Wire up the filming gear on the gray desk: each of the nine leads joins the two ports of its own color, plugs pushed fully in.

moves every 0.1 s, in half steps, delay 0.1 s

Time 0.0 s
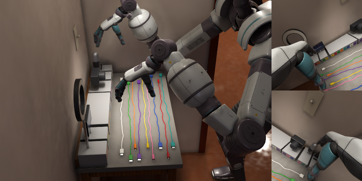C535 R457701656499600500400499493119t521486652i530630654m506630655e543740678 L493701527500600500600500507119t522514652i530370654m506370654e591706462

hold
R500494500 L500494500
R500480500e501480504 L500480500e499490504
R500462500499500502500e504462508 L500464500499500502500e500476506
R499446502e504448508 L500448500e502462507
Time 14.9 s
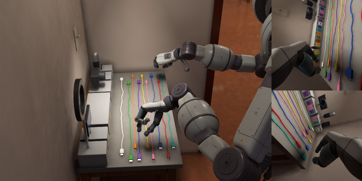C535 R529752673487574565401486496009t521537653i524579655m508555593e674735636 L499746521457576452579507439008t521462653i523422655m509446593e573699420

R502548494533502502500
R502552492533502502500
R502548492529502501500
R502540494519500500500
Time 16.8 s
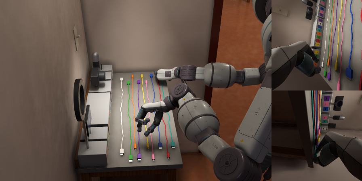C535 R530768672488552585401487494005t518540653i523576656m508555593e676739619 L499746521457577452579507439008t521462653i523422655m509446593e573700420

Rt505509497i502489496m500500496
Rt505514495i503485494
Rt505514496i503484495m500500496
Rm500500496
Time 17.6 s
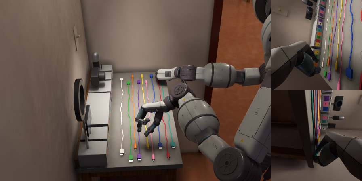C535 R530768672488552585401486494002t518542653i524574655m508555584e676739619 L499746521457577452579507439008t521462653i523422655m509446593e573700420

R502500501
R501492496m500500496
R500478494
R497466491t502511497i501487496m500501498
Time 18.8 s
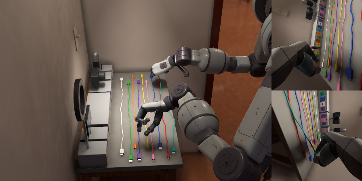C535 R521754657485569570404508472004t519541653i524573655m509556579e666735640 L499746521457576452579507439008t521462653i523422655m509446593e573700420

R460474448486476472500
R458476441486474472500t503515496
R455478438488474473500
R453480435491472474500
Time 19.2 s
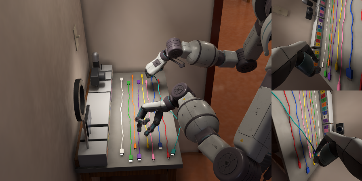C535 R513749645487578561414522454003t518541653i524573655m509556579e648731648 L499746521457576452579507439008t521462653i523422655m509446593e573700420

R453484431493470477500
R453488429495470482500
R454494427497466491500
R454498425499464497500
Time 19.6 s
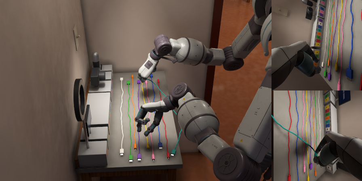C535 R503746630486582556431533436003t519541653i524573655m509556579e629728648 L499746521457576452579507439008t521462653i523422655m509446593e573700420

R456500425497462501500e459496485
R458502428496462505500e469498484
R462506436496464513500
R469508444494468519500
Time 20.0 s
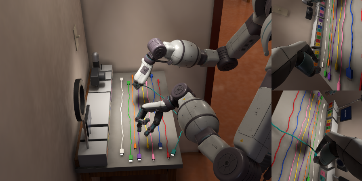C535 R493746614470582549450531419003t519541653i524573655m509556579e620727646 L499746521457576452579507439008t521462653i523422655m509446593e573700420

R474512450491468520500
R473512452491468522500
R471512451490470524500
R471514453488470524500
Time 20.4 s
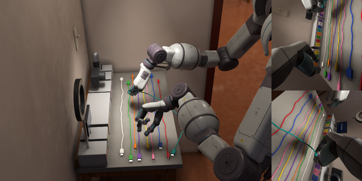C535 R486748602448577536467520408003t519541653i524573655m509556579e620727646 L499746521457576452579507439008t521462653i523422655m509446593e573700420

R472514456486472525500
R475514461483474526500e516502503
R477514461481474526500e511502504
R475512461481474528500
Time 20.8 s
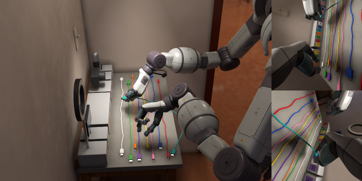C535 R478751590428568513486504401003t519541653i524573655m509556579e623727647 L499746521457576452579507439008t521462653i523422655m509446593e573699420

R473514460479476527500
R472512464480480525500
R475510471483484520500
R483510480488488513500
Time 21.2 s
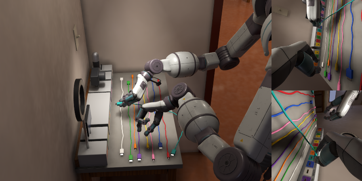C535 R473752582417556495500491400003t519541653i524573655m509556579e622726648 L499746521457576452579507439008t521462653i523422655m509446593e573700420

R493506489492494506500t502513497i502489497
R499502497497498503500t502508498i501493498
R500500500t502507498i501494498
hold
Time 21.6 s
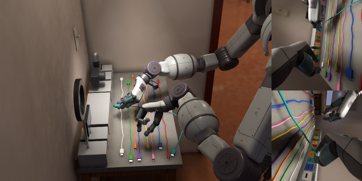C535 R471753580415552489505487401004t518541653i524574655m509556579e621727646 L499746521457577452579507439008t521462653i523422655m509446593e573700420

R500502500t502509498i501492498
R496518501i501491498
R489532503498500499500t502510498
R487534502
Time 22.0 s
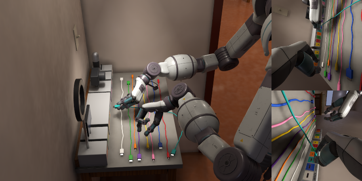C535 R470755580415552489505487401004t519541653i524574655m509556579e620727646 L499746521457576452579507439008t521462653i523422655m509446593e573699420

R489526501
R491516501
R490506499
R490502499
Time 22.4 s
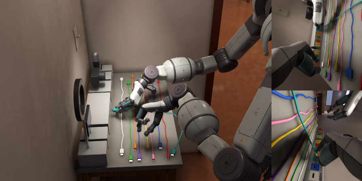C535 R468760581415552489505486401004t519541653i524574655m509556579e619728643 L499746521457577452579507439008t521462653i523422655m509446593e573700420

R490500499
R491500501
R492500500
R496502501
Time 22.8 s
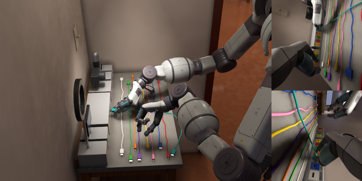C535 R466760580415552489505486401004t519541653i524574655m509556579e617727642 L499746521457577452579507439008t521462653i523422655m509446593e573700420

R495502503t502511496i502488496
R496502501t502513496i503486496
R494502498t502515495i503484495
R495502496t502517495i502483494
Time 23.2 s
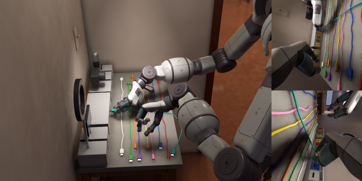C535 R465760580415552489505486401003t518541653i525573655m509556579e616727642 L499746521457576452579507439008t521462653i523422655m509446593e573700420

R495502496t503519494i502482493
R495502496498500499500t503520494i503481493
Ri503481493
R496502501498500499500
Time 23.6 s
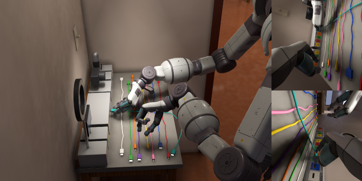C535 R465760580415552488504485401003t518541653i525573655m509556579e616727641 L499746521457576452579507439008t521462653i523422655m509446593e573700420

R495502503498500499500
R492502504498500499500
R491502503496500501500
R490502499494500500500
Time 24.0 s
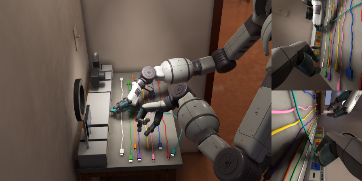C535 R465760580415552487504483402003t518541653i524573655m509556579e616727641 L499746521457576452579507439008t521462653i523422655m509446593e573700420

R490502499
R490500499497500501500
R490502499
hold
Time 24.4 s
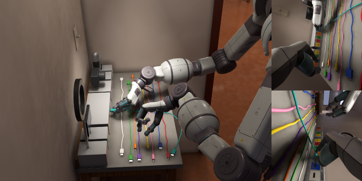C535 R465760580415551486505481402003t518541653i524573655m509556579e616728640 L500746521457576452579507439008t521462653i523422655m509446593e573700420

hold
R488502498496500499500t505524492i504478492
R484502499494500498500t506531488i505471487
R483502501494500500500t506532487i505470486
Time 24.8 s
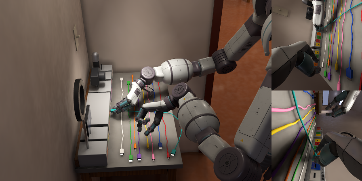C535 R464761580416552485504479402002t518542653i525573655m509556579e615728640 L500746521457576452579507439008t521462653i523422655m509446593e573700420

R484504499494500500500
hold
hold
hold
